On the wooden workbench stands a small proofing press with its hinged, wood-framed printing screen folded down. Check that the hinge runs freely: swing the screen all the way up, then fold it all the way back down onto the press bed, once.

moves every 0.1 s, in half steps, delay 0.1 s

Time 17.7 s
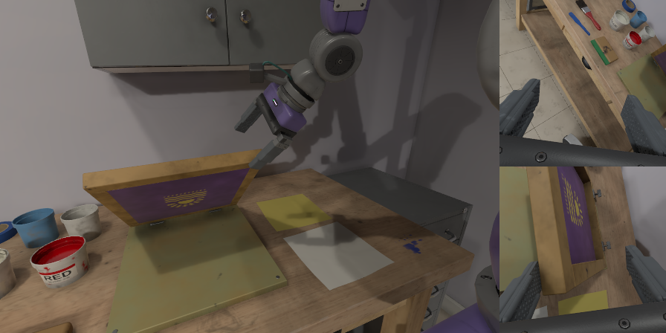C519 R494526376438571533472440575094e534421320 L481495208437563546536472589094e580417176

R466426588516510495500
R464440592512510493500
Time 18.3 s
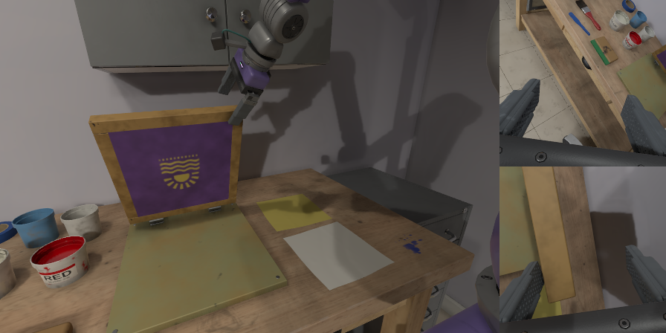C519 R483509406449572548473434570094e532421320 L481495208437563546536472589094e580417176

R461514604502508493500
R462518599502506493500
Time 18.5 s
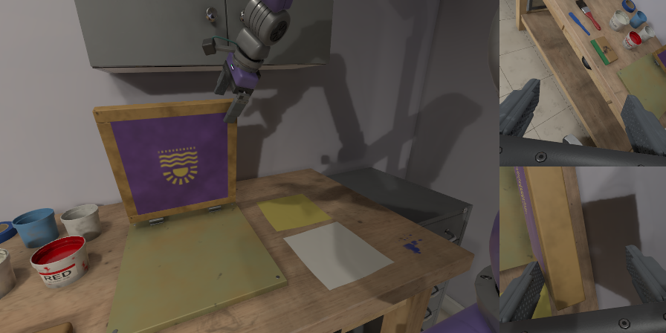C519 R479510417453573549473435571094e526426326 L481495208437563546536472589094e580417176

R465518590501506494500
R469514579502506496500
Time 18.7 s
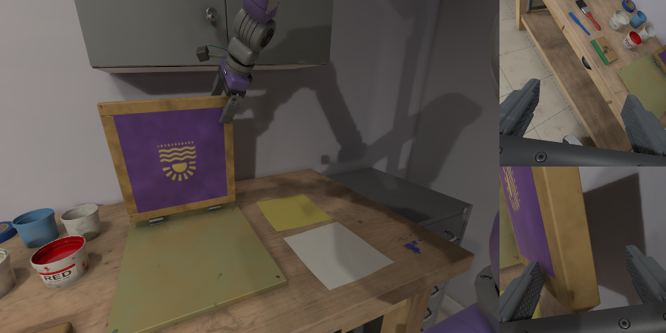C519 R475512427456575550473436572094e519433332 L481495208437563546536472589094e580417176

R475512567
R480510555502502499500
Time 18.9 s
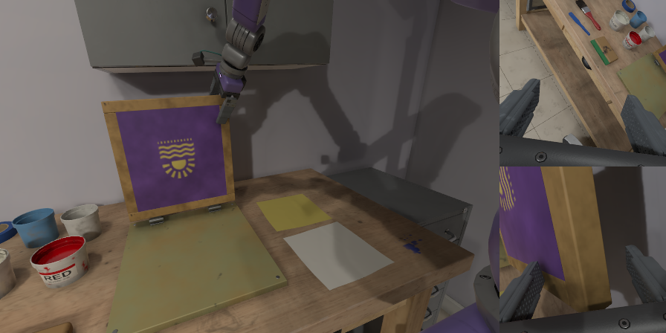C519 R472514435458575551473436572094e514440337 L481495208437563546536472589094e580417176

R487508541
R488508530500500500500
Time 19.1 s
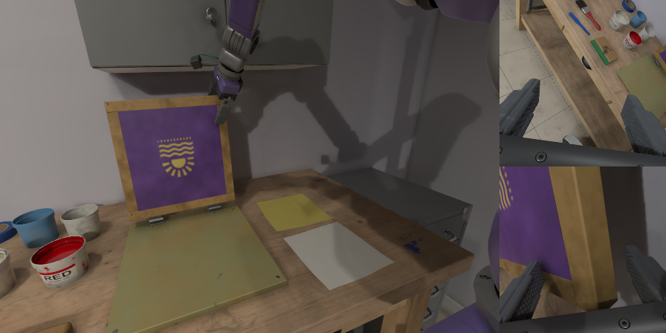C519 R470515441459575552473436572094e511446340 L481495208437563546536472589094e580417176

R492506519
R496504511
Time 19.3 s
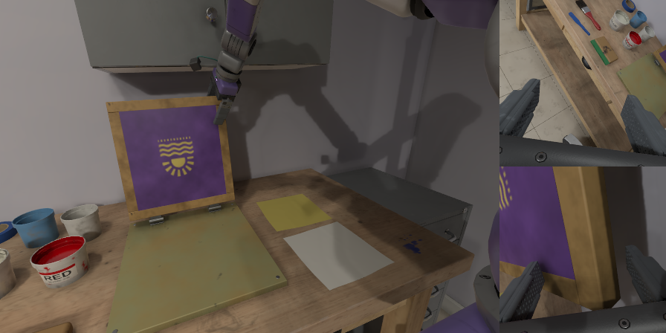C519 R469516443459576551473436572094e509450343 L481495208437563546536472589094e580417176

R498500507
hold
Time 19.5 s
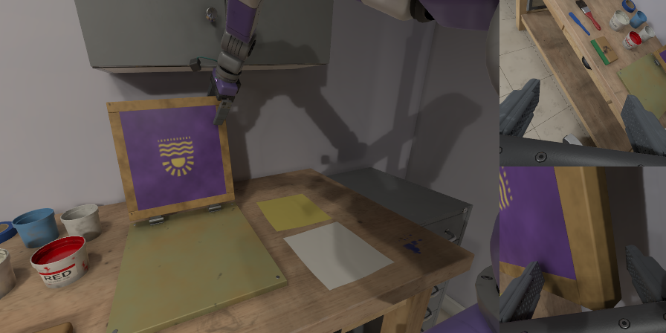C519 R469516443459576551473437573094e509451344 L481495208437563546536472589094e580417176

R498500507
hold
R499502506501500502495
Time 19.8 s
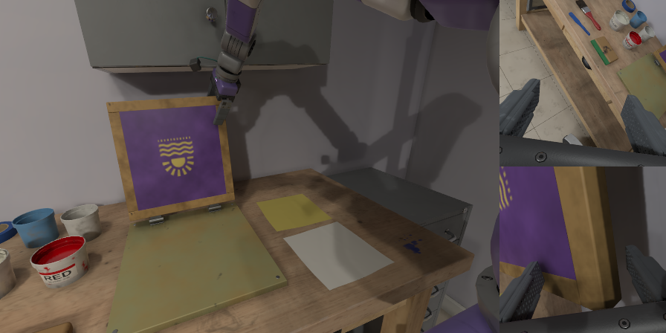C519 R469516443459576551473437573094e509451344 L481495208437563546536472589094e580417176

R502508496
R507512484503500500495
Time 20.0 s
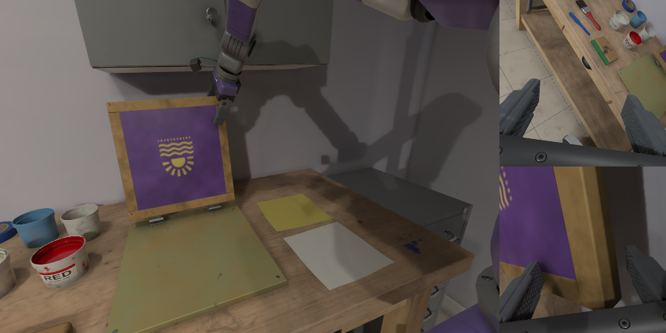C519 R469516443459576551473437573094e509451344 L481495208437563546536472589094e580417176

R510506468
R516496453
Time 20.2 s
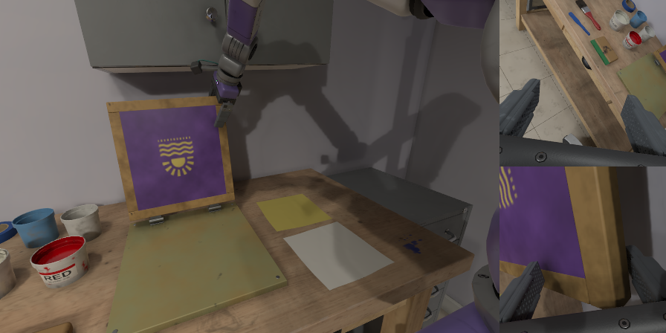C519 R470517442459575552474435572091e510449343 L480495209438563546536472589094e580417176

R522494438498498501495
R525490430
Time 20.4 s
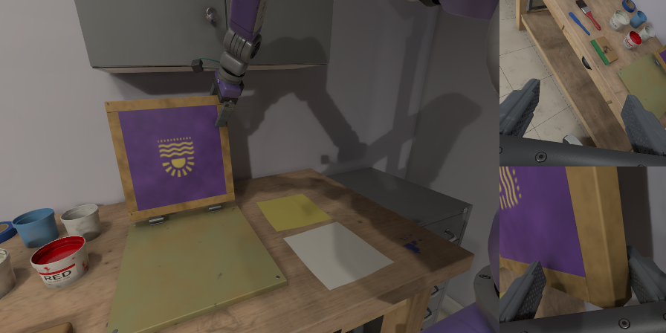C519 R472516436459574552474435571086e511444340 L481495208437563546536472589094e580417176

R529490419498498501495
R533488411500496503500
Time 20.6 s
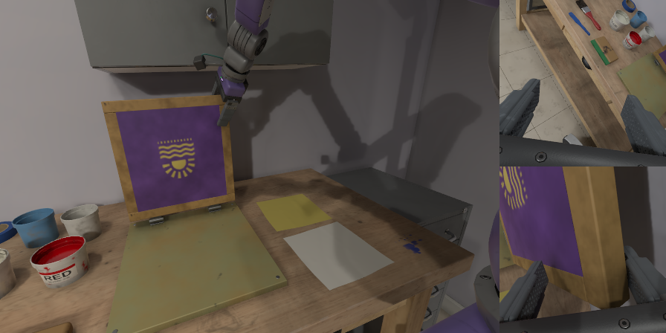C519 R475515429458574552474435571081e515438336 L481495208438563546536472589094e580417176

R537490403499496506495
R540496397498494507500
